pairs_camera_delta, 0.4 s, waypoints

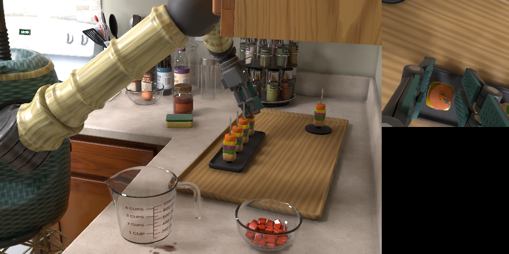R 197 -60 1454, 47 87 14, -36 33 -87, 38. Base. Camera 1490, 0 -93 -36

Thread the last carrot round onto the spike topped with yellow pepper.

position x=+0 y=-28 z=-11 | base forward=+0 left=+0 turn_left=+0.0
